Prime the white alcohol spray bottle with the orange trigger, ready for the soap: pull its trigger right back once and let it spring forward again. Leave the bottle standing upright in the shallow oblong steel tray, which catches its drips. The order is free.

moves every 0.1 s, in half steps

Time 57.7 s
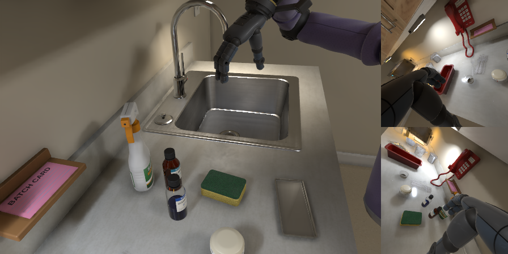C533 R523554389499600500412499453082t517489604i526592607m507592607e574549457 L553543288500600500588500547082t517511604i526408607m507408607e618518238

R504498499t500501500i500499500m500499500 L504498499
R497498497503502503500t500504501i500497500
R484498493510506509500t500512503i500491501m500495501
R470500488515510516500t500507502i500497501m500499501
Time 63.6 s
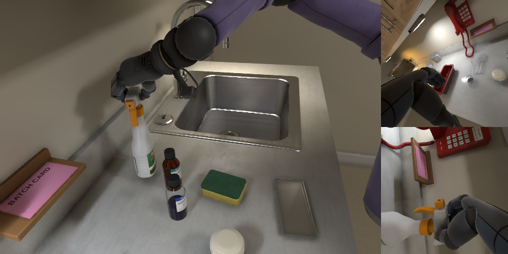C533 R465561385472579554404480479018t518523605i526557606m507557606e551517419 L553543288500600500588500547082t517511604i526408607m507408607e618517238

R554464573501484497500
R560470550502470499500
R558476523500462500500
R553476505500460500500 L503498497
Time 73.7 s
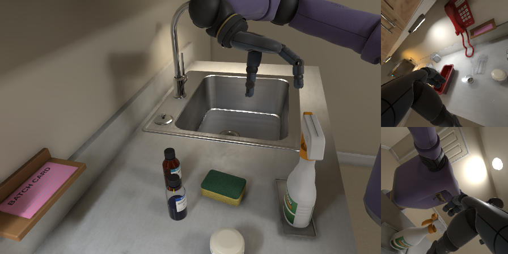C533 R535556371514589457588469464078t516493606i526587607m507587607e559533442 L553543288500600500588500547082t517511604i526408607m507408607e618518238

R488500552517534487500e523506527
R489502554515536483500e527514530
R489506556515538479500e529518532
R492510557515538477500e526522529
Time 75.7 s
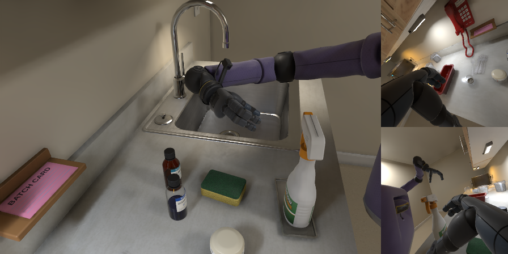C533 R530581382582544463475470408078t516493606i526587607m507587607e567578446 L553543288500600499588500547082t517511604i526408607m507408607e618518238

R503506435514492469500
R505502436513492473500e470518456
R507500440515492477500e471510458
R507496441515492479500e470510456
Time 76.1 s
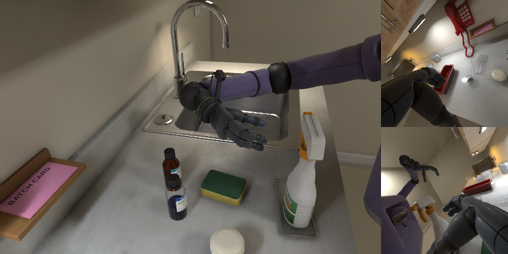C533 R531582367592528474477488403078t516493606i526587607m507587607e560582437 L553543288500600499588500547082t517511604i526408607m507408607e618517238

R508494443514490482500e473508457
R508494448514492486500e474504461
R509494456513492489500e478502466
R509492462511494489500e482500470
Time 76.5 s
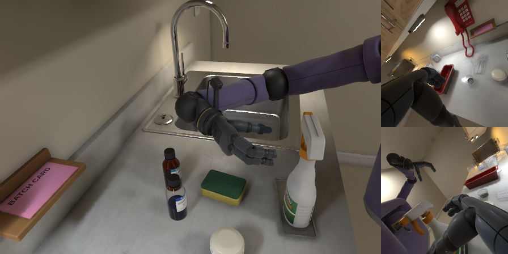C533 R532581358596521482482499402078t516493606i526587607m507587607e555583429 L553543288500600499588500547082t517511604i526408607m507408607e618518238

R509492469510496492500e484500476
R508494476509496495500e488498479
R506496483506496498500
hold
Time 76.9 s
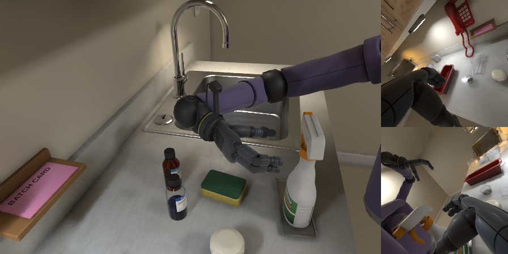C533 R533580353598518487486506401078t516493606i526587607m507587607e553583425 L553543288500600499588500547082t517511604i526408607m507408607e618517238

R505496496502500499500
hold
hold
hold
R526502496500502500500
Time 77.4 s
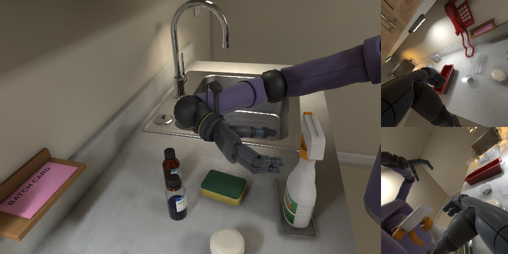C533 R533580352598517487486506401078t516493606i526587607m507587607e553583425 L553543288500600499588500547082t517511604i526408607m507408607e618517238

R549504494
R555504494498502501500
R548500492498502501500
R542498492
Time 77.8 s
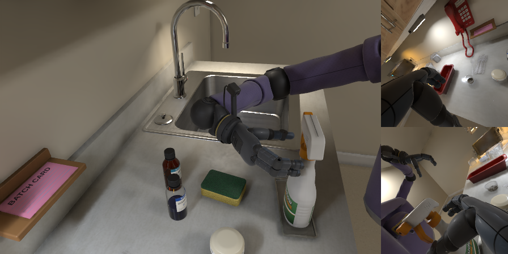C533 R542582351597517486484506401078t516493606i526587607m507587607e557584431 L553543288500600499588500547082t517511604i526408607m507408607e618517238

R536498495
R525498497
R514498497
hold
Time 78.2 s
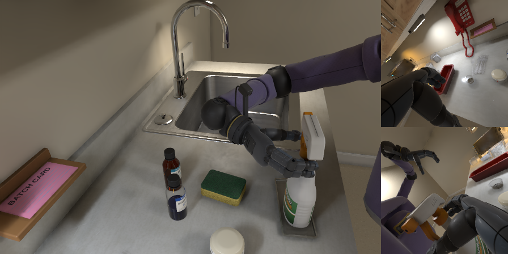C533 R548582350597517485484505401078t516493606i526587607m507587607e559584434 L553543288500600500588500547082t517511604i526408607m507408607e618517238

hold
hold
R503494501t500505500i500495500m500495500
R503490501503500501500
R503490501i500495500m500495500
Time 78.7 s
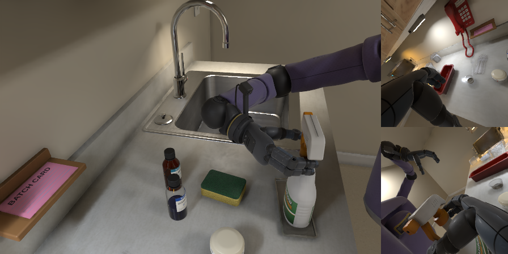C533 R548581350597517485484506401071t517497606i526584607m507584607e559584434 L553543288500600499588500547082t517511604i526408607m507408607e618517238

R504492499t500504500i500495500m500495500
R504494499t500504500i500495500m500495500
Rt500505500i500495500m500495500
Rt500504500i500495500m500495500
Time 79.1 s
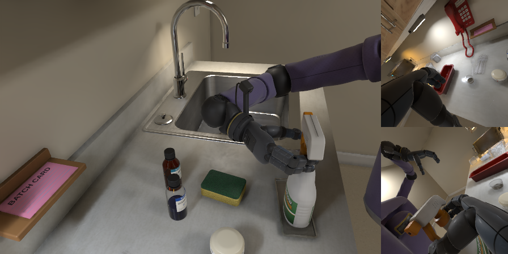C533 R548580350597518485484507401061t517502606i526578607m507578607e559583434 L553543288500600499588500547082t517511604i526408607m507408607e618517238

R501496497t500504500i500499500m500495500
R502496495t500499500i500501500m500495500
R502498495t501507500i500495500m500498500
R502498495t502524498i500485498m500492499
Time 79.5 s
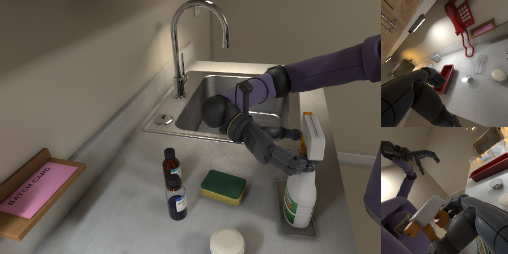C533 R548580350597518485484507401058t517503606i526576607m507576607e558584434 L553543288500600499588500547082t517511604i526408607m507408607e618517238

R502498495t503539493i500475494m500486498
R502498495t503542491i500472493m500485498
R502496495t505538488i500469490m500481496
Rt505537487i500469489m500480496
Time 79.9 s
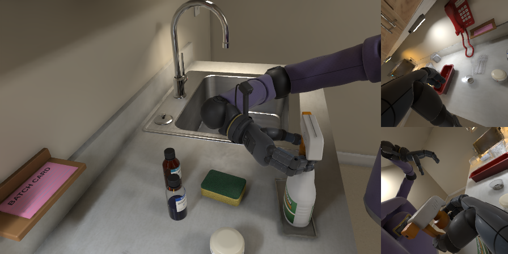C533 R547580349597518485484507401041t515514606i526570606m507570606e558584433 L553543288500600499588500547082t517511604i526408607m507408607e618517238

Rt506538486i500469489
Rt506533490i500475492m500485497
Rt506529492i500479494m500488497
hold
Rm500488498
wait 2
